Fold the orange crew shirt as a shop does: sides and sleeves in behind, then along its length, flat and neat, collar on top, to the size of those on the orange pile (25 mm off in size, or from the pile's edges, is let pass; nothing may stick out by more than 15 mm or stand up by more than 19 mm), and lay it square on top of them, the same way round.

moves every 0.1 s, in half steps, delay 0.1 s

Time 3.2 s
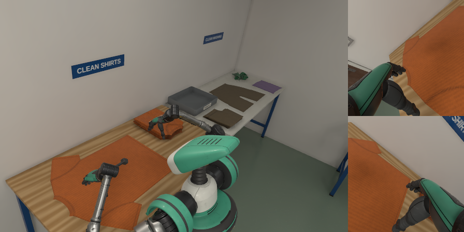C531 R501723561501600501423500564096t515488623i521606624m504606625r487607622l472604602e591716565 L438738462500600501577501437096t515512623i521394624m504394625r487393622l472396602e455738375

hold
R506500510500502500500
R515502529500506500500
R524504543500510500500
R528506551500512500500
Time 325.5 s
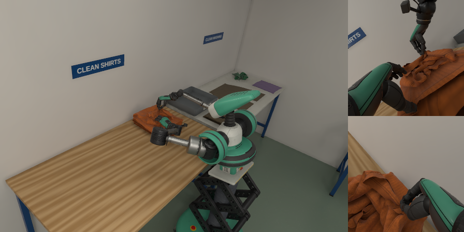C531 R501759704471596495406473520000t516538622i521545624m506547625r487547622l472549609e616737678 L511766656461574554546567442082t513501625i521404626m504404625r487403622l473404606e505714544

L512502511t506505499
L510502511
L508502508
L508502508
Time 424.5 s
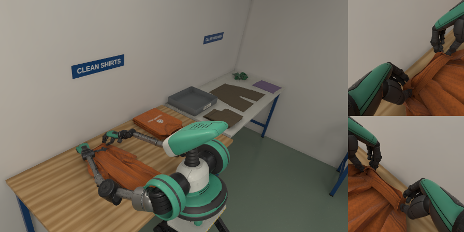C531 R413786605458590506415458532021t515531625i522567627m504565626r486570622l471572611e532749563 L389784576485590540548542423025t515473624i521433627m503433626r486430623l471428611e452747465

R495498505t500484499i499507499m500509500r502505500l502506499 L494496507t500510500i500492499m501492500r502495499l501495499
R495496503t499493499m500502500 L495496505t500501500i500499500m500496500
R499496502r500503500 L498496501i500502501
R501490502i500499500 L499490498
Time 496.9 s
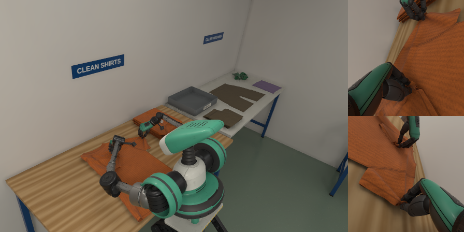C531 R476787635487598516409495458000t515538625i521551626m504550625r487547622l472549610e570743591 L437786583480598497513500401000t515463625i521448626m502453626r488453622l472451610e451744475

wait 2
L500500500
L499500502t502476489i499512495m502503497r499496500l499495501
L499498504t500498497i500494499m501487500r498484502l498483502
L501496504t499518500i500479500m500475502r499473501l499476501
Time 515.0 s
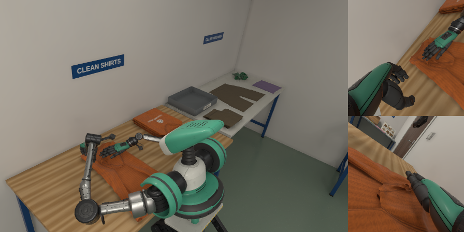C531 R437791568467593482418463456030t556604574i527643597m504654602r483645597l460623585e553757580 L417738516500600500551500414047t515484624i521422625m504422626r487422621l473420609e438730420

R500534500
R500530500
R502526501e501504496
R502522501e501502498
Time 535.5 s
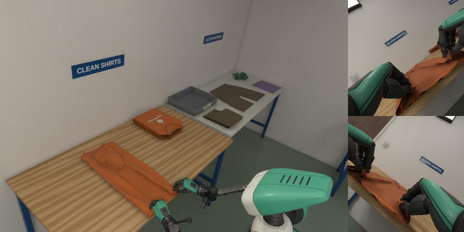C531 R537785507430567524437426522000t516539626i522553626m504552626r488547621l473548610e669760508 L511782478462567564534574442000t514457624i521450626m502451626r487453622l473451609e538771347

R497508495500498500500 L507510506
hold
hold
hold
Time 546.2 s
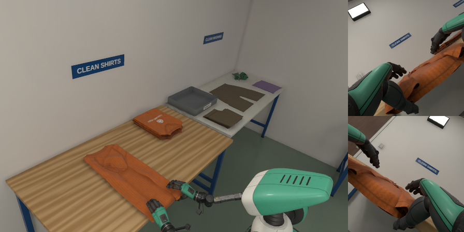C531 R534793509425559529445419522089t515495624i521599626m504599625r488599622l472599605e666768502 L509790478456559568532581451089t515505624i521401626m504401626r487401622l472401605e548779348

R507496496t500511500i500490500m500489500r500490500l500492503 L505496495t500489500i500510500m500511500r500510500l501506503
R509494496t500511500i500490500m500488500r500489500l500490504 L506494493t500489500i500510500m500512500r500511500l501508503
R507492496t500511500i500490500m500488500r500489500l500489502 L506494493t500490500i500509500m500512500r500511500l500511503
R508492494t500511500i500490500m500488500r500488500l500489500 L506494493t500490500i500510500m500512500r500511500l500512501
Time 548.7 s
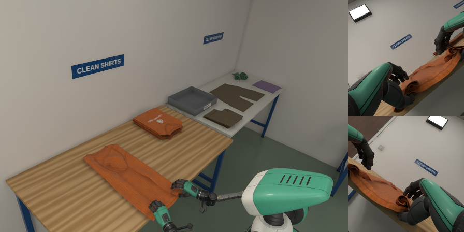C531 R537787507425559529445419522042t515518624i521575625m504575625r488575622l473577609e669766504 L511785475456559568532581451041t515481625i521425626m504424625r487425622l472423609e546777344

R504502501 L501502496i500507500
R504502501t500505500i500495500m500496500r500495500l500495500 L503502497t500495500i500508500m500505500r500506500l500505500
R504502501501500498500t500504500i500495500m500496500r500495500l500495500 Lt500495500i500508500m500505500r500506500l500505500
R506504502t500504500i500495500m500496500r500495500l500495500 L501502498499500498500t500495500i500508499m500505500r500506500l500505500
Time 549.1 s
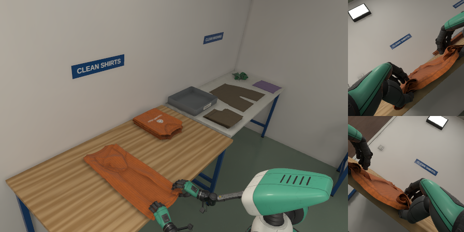C531 R538788508425559529445419522031t515524624i521569625m504571625r488569622l473572609e670766503 L511786474456559568532581450028t515475625i521435626m504430625r487432622l472428609e546777344

R506502500t500504500i500495500m500496500r500495500l500495500 L501502498t500495500i500508499m500505500r500506500l500505500
R504502499t499504500i500495500m500496500r500495500l500495500e503494505 L501502496t500495500i500507500m500505500r500506500l500505500
R504502499498500499500t499504500i500495500m500496500r500495500l500495500 L503504497t500495500i500505500m500505500r500506500l501506500
R504502501499500498500t500504500i500495500m500496500r500495500l500495500 L501502496498500499500t499494500i500506500m500505500r500506499l501506500
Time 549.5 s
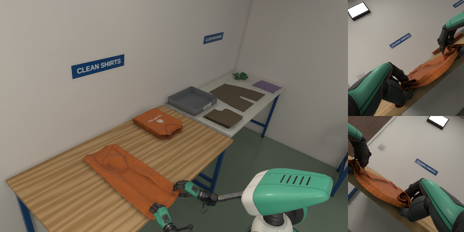C531 R539789508425560529444420522020t515529625i521563626m504566625r488563622l472565609e671765504 L512786474457560567533580449014t516470625i521444626m504437625r487440622l472435609e546777343

R506502502t500505500i500495500m500496500r500495500l500495500 L503502497t499494499i500507499m500505500r500506499l500506500
Rt500505500i500494500m500496500r500495500l500495500 L501502496t500493499i500507499m500505500r500506500l500505500
R504502499t500505500i500494500m500496500r500495500l500495500 L503504497t500493499i500507498m500505500r500505500l500505500
R504502501t500505500i500494500m500496501r500494500l500495500 Lm500506499r500505500l500506500e492494498
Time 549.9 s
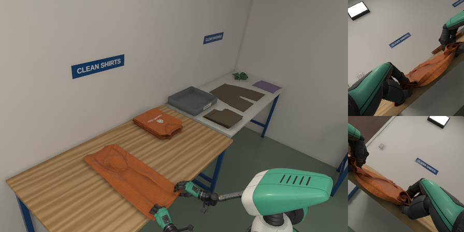C531 R539789508426561529443421522010t515534625i521557626m504561625r488557622l472558609e671764504 L512787473457561567533579449006t515466625i521448626m504443626r487447622l472442609e546776343

R504502501501500498500t500506499i500493499m500496500r500494500l500495500 L502500499498500499500t500497499i500503499m500506499r500505500l500506500
R504500501t500507499i500492498m500495500r500494500l500495500 Lm500506499l500506500
Rt500508499i500492498m500494500r500494499l501495500 L501500498i499503499m500506500
Rt500503499i499496499m500495500l501496500 Lm500506500
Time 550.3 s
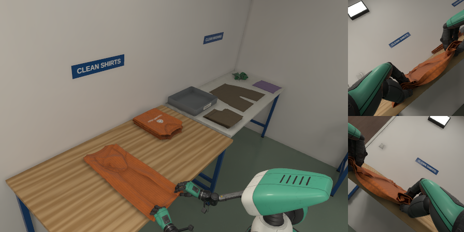C531 R540789508426561529443421522004t515535626i522554627m504555625r487551623l472552609e672764505 L512787473457561566533579448005t515468625i522448626m504447626r487452622l472450610e544775342

Rm500494500 Lt500490497i499505498m500502498
Rm500494499 Lt501477492i499512495m500505496
Rt500512497i500493498m500498499 Lt503467487i498518493m501508495
Rt502525492i499487495m500496497 Lt504464484i498520491m501510495
Rt503535485i498481492m500493495 Li497520491
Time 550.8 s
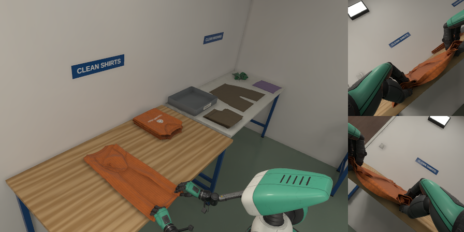C531 R540789508426561529443421522003t515533626i521552626m504551626r487548622l473549609e672764505 L512787473457561566533579448002t516465625i522448626m504448626r487452622l472451609e544775342

Rt504537483i497479491m501491495
R500496500498500499500 L500496500i498521491
R498484501497500495500i497480491 L498484501497500497500
R495470503496500493500 L495470505493500494500
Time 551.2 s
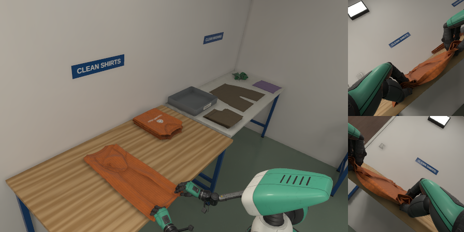C531 R540789508426561529443421522001t516535626i522551626m505552626r487548622l473549609e672764505 L512787473457561566533579448002t516465625i522448626m504448626r487452622l472451609e544775342

R493462504496500491500 L490462506491500494500m501511495
R492458506496500491500 L490458508491500496500
R492454506495500488500 L489456510489500493500m500512494
R489452510495500486500 L487452511487500493500t503464484
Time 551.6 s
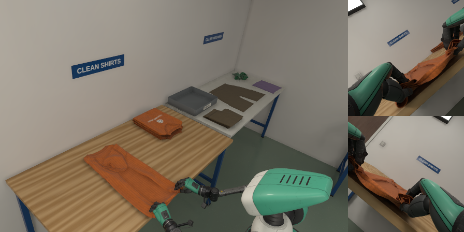C531 R539783509430566527438425524001t516536625i522552626m505552626r487548622l473549609e670759508 L511781474460566563536575444002t516465625i522449626m505448627r487452622l472451609e538770343

R485450511494500484500 L482450512486500490500
R482448514492498481500 L480448513482500489500
R479444517491498477500 L479446517480500489500i496520490
R478446521490498477500 L476444521479500486500
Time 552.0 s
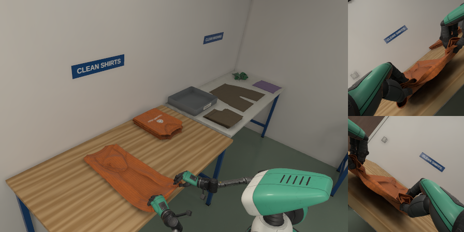C531 R536774511438574524431433527001t515535625i522552626m505552626r487548622l473549609e666751513 L508772477465575556540567437002t516465625i522449626m502448626r487452622l472451609e530762348

R474448520490498477500e459440524 L473448524479502486500
R474450520490498477500t504537483 L471450524479502486500
R472454522490498475500 L471454524479502486500
R472460522490496477500 L473458524479502486500
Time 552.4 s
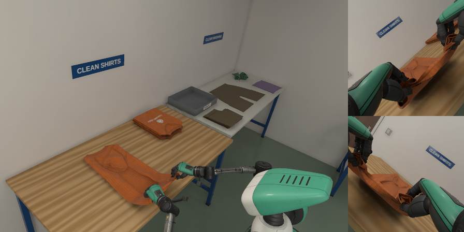C531 R532764516451585519420447530001t516535626i522551626m505552626r487548622l473549609e658740518 L503762481472585545545552428001t516465625i523448626m502448626r487452622l472451609e522752357

R474464520491496479500i497480491 L473464524480502489500e485456550
R476468521492498481500 L474470522482500489500e488460546
R477472519494500482500 L476472521486500490500
R477480517494500484500 L477478519486500490500
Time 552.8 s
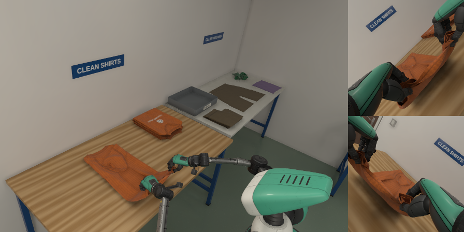C531 R526757520464593512413462531001t516536626i522552626m505552626r487548622l473549609e649732519 L498755485481593532548538421001t516465625i523449626m502448626r487452622l472451609e519743367

R477480517494498484500 L477480519487500493500
R481484516495498488500 L481484516489500495500t503464483
R492490508498500493500 L492490508
L498496501498500499500
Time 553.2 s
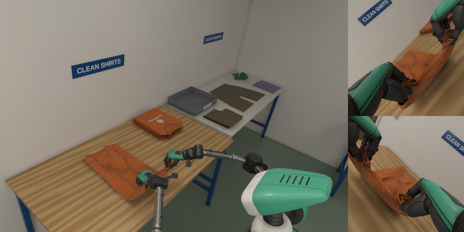C531 R522754523475596508409473532001t516536626i522551626m505552626r487547622l473549609e640728518 L494752489486596523549527417001t516465625i523449626m502449626r487452622l472451609e518739375

hold
R500498500
hold
hold
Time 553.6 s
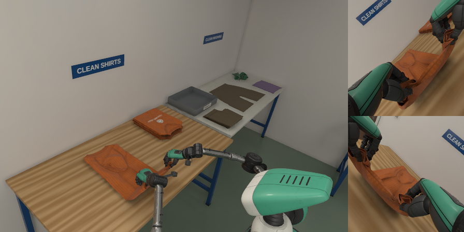C531 R522753524476597508409474532001t516536626i522551626m505552626r487547622l473549609e640728518 L494751489487597523549526417001t516465625i523449626m502449626r487452622l472451609e518738376

hold
hold
B502500500
B505500500
B509500500
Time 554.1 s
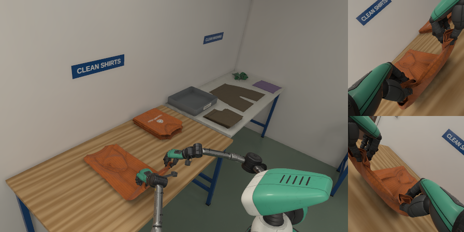C531 R522753524475597508409474532001t516536626i522551626m505552626r487547622l473549609e640728518 L494751489487596523549526417001t516465625i523449626m502449626r487452622l472451609e518738376

R499502502 B512500500
B516500500
B519500500
B521500499
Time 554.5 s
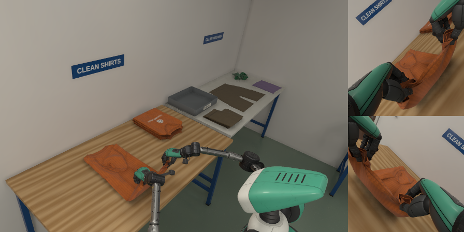C531 R518753527475597508409474532001t516536626i522551626m505552626r487547622l473549609e636728521 L490751492487596523549526417001t516465625i523449626m502449626r487452622l472451609e515738379

B524500499
L500498500 B527500500
B530500500
B531500499
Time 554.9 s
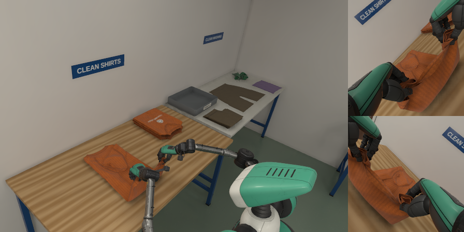C531 R511753533475597509409474532001t516536626i522551626m505552626r487547622l473549609e629728527 L483751498487596523549526417001t516465625i523449626m502449626r487452622l472451609e507738385

B533500499
B535500500
B537500500
B539500499
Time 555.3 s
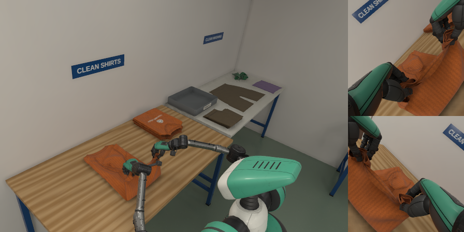C531 R501753541475597509409474533001t516536626i522551626m505552626r487547622l473549609e619728535 L473751507487596523549526417001t516465625i523449626m502449626r487452622l472451609e497738394

B540500499
B541500499
B541500500
B541500500
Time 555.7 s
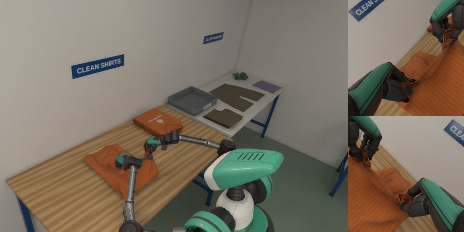C531 R489753552476597508409474533001t516536626i522551626m505552626r487547622l473549609e607728546 L461751518487597523549526417001t516465625i523449626m502449626r487452622l472451609e485738405

B541500500
B541500499
B540499499
B539499499
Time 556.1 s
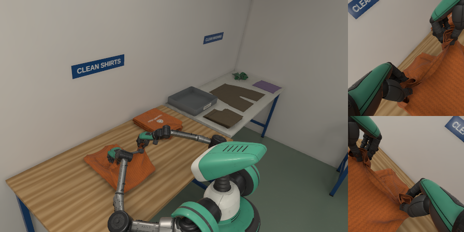C531 R476753563476597509409474533001t516536626i522551626m505552626r487547622l473549609e594728556 L448751528487596523549526417001t516465625i523449626m502449626r487452622l472451609e472738415

B539500500
B538500499
B536500499
B534500499
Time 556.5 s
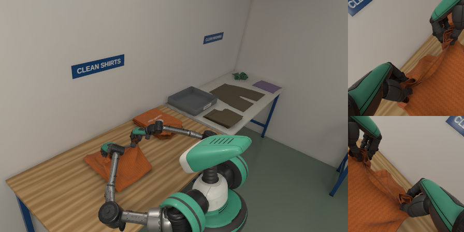C531 R465753573476597509409474533001t516536626i522551626m505552626r487547622l473549609e582728567 L436751539487596523549526417001t516465625i523449626m502449626r487452622l472451609e460738426

B532500500
B529500500
B527500500
B525500500
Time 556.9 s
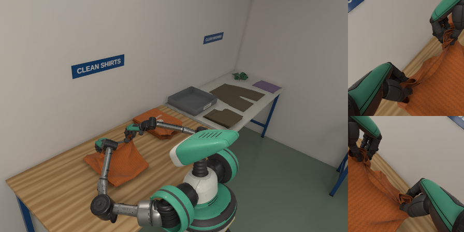C531 R455754582476597509409474533001t516536626i522552626m505552626r487547622l473549609e573728575 L426751548487597523549526417001t516465625i523449626m502449626r487452622l472451609e450738434

B522500500
B519500499
B516500499
B513500500
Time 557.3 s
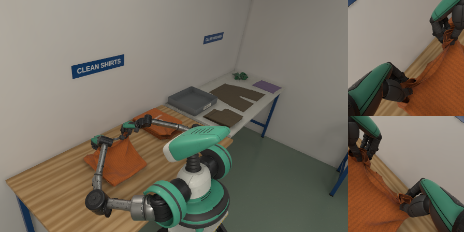C531 R448754588476597509409474533001t516536626i522552626m505552626r487547622l473549609e566728581 L419751554487597523549526417001t516465625i523449626m502449626r487452622l472451609e443738440

B510500500
B506500500
B503500500
hold
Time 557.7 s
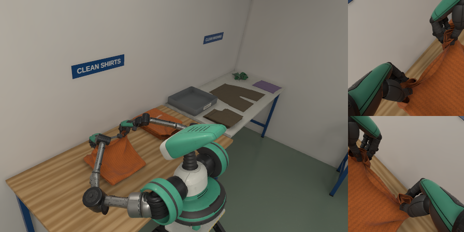C531 R445754591476597509409474533001t516536626i522552626m505552626r487547622l473549609e563728584 L416751557487597523549526417001t516465625i523449626m502449626r487452622l472451609e440738443

hold
hold
hold
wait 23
R495504503499500498500 L497504503498500499500
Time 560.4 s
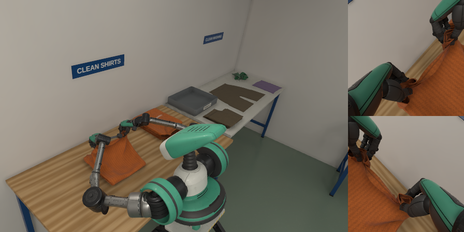C531 R445753591476597509409474533001t516536626i522552626m505552626r487547622l473549609e562728584 L416751557487596523549526417001t516465625i523449626m502449626r487452622l472451609e440738443

R490510506499498496500 L492510506495500497500
R488514507498498493500 L487514509493500496500
R487514509498498493500 L485516509493500496500
R487516509498498493500 L487516509495500497500
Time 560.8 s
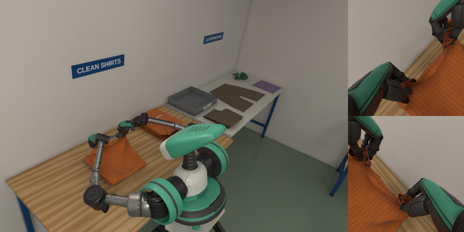C531 R443756592479597507408478533001t516536626i522551626m505552626r487547622l473549609e560728583 L414753558489597519549522416001t516465625i523449626m502449626r487452622l472451609e440738446

R485518511498498491500 L487518509493500496500
R485522511498498491500 L485522511491500496500
R482524512496498491500 L482524512491502496500
R482528514496498491500 L482526512491502496500
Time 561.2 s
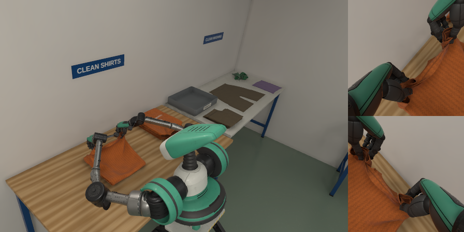C531 R440760594484599505407484532001t516536626i522551626m505551626r487547622l473549609e555728581 L412758560492599514550516415001t516465625i523449626m502449626r487452622l472451609e441737450

R482528512497498489500 L482528512491500496500
R483530510497498489500 L482530512491500496500
R484532512497498489500 L482532512491502496500
R484534512497498489500 L485532511491502496500
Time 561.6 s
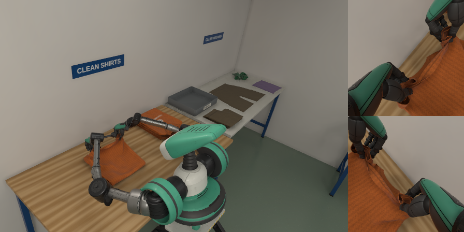C531 R436766596492600502405492531001t516536626i522551626m505551626r487547622l473549609e548729578 L408764562496600507549508413001t516465625i523449626m502449626r487452622l472451609e443736456

R485534511499498489500 L485532511491502496500
R485532509498500491500 L487530511491502496500
R487530509498500491500 L487530509491500496500
R489528510498500491500 L490528508493500496500
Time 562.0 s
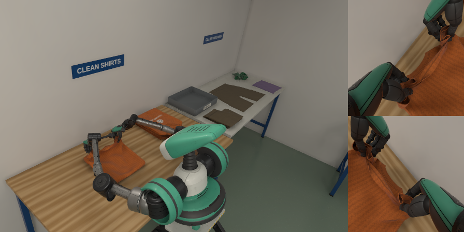C531 R434773598499600500405499530001t516536626i522551626m505551626r487547622l473549609e540729574 L406771564500600501548500412001t516465625i523449626m502449626r487452622l472451609e446735463

R492526508498500493500 L488526507494500498500
R492524508499500496500 L490524508494500498500i496520491
R492524506499500496500 L492522506
R493522504499500496500 L493520504496500499500
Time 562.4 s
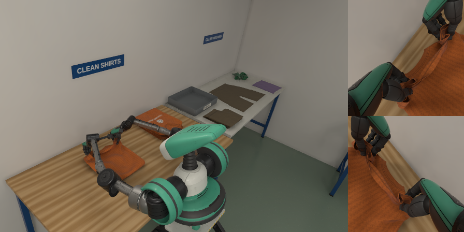C531 R432778600504600498405504530001t516536626i522551626m505551626r487547622l473549609e534730569 L404776566503600496548495412001t516465625i522448626m502449626r487452622l472451609e450734469

R495518505499500496500 L493518502496500499500i497521490
R497510503 L497510503
hold
hold
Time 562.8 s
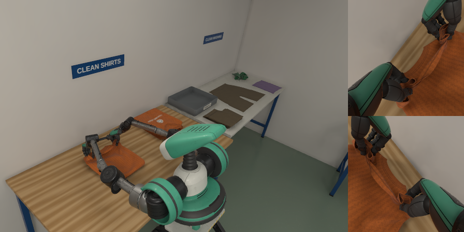C531 R431782601506600498405507530001t516536626i522551626m505551626r487547622l473549609e529730565 L403780567504600494548493412001t516465625i522449626m502449626r487452622l472451609e453732474

hold
hold
R505486497502500501500 L503488495502500501500
R507472496501500502500 L506474493503500503500
R510462492503500505500 L509464490505500503500
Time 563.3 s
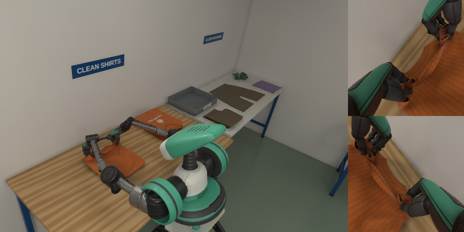C531 R431781601506600498405506530001t516536626i522551626m505551626r487547622l473549609e530730565 L403779567503600495548494412001t516465625i522449626m502449626r487452622l472451609e452733473

R511460490502500507500e536490530 L511460488505500503500
R515458489502500507500 L512458487506500502500
R518452488500500506500 L516454488506500502500
R521448485500500506500 L519450484505500503500e477494463
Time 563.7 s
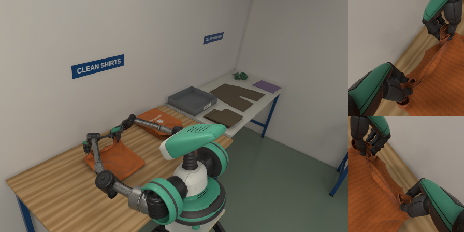C531 R433773599502600500405502530001t516536626i522551626m505551626r487547622l473549609e537728572 L405771565501600499548498412001t516465625i522449626m502449626r487452622l472451609e448734466

R521444483502500507500 L522446481507500504500e477492461
R524442479502498509500 L524442477507500504500e479492460
R527438476502498509500 L527440476508502502500
R534442474502500507500 L532442473505502503500
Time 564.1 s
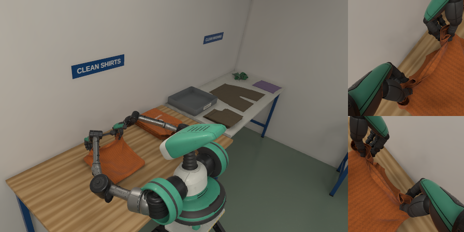C531 R437763596496600502405496530001t516536626i522551626m505551626r487547622l473549609e545726577 L409761561498600504548504413001t516465625i522449626m502449626r487452622l472451609e443733458

R534442472503500505500 L534442472505500503500
R537448470501500504500 L535446470506500502500
R537454470501500504500 L535454468504500501500
R537462470501500504500 L535462468504502501500
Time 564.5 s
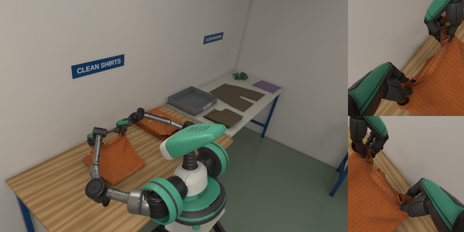C531 R443752590491600503405491530001t516536626i522552626m505551626r487547622l473549609e554724581 L415749556495600509548510413001t516465625i522448626m502449626r487452622l472451609e440732450

R535468470e536488511 L535468470
R534474472499498502500e532488510 L534474472502500501500
R532480473499498502500 L534480474502500501500
R529484475499500502500 L529482475
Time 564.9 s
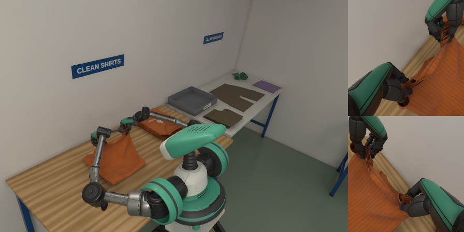C531 R450745584488599504405487530001t516536626i522552626m505551626r487547622l473549609e561722584 L422743550494599511548513413001t516465625i522448626m502449626r487452622l472451609e439732444

R527486476 L526486478502500501500
R517490484500500500500 L516492486
R508496494 L508498494
hold
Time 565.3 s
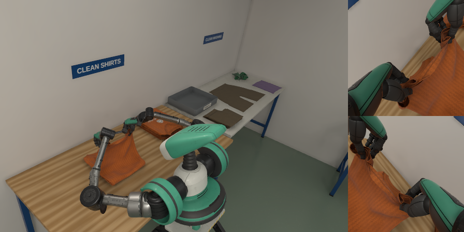C531 R455742580487599504406486530001t516536626i522552626m505551626r487547622l473549609e565721585 L427740546493599513548515413001t516465625i522448626m502449626r487452622l472451609e438733441

hold
hold
hold
R492504506 L493504504498500499500
